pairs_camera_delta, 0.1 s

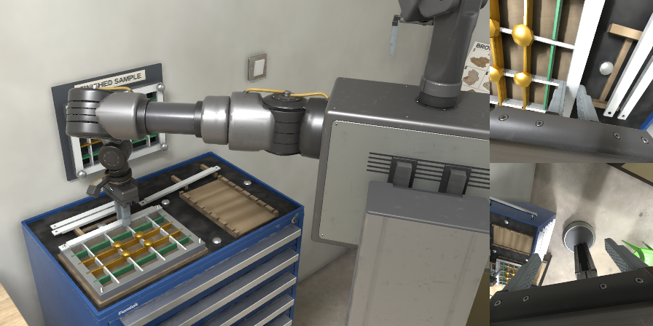R 427 -274 1237, -3 87 49, 96 15 -22, 110. L -332 154 1369, -2 87 49, -66 -38 65, 20. Base. Camera 850, 3 -87 -49

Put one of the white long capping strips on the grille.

R: position x=+1 y=+0 z=+0 | L: position x=+1 y=+5 z=+3 rotation rx=-0.1 ry=-0.2 rz=+0.2 grip=-19 | base forward=+0 left=+0 turn_left=+0.0
